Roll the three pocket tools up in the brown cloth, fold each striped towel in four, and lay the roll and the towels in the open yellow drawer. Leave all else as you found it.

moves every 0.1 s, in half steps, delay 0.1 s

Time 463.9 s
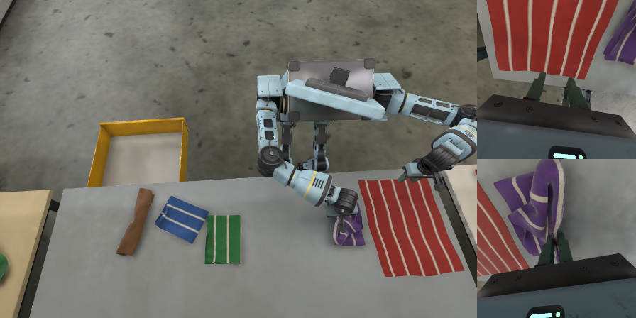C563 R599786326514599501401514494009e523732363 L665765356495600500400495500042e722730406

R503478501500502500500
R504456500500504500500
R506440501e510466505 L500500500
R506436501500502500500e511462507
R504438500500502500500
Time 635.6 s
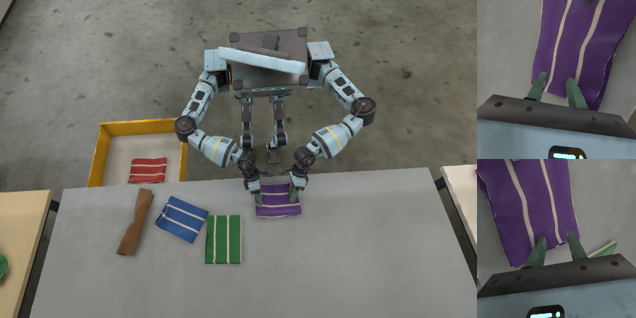C563 R518793348529578445505441419041e431744410 L548794349479579442495558581040e624732421

R498504553 L495502553e515488509
R498504549 L496504550500500500500
R497506544 L497504544
R497506540 L498504539
R497504533 L497504533
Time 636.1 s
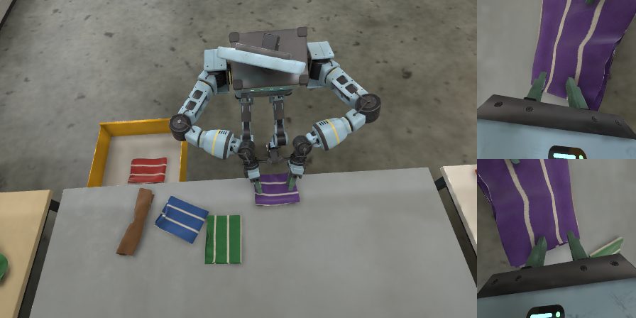C563 R517793360529578445505441419040e426744412 L547794362479578442495559581040e628730423

R498504520 L498504520
hold
hold
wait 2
L501502502
R499504503 L500502504
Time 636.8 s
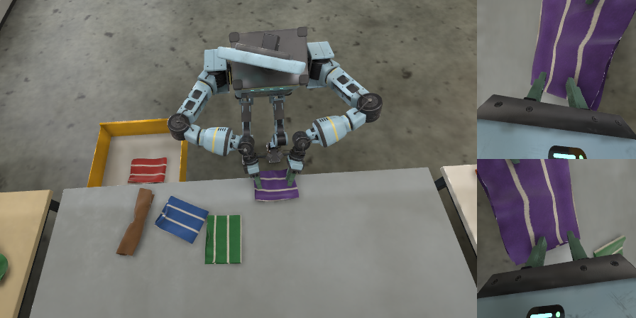C563 R517793364529578445505441419041e425744413 L547794366479579442495558581040e628730424

R500504504 L500504507
R500504504 L500504507
hold
hold
hold
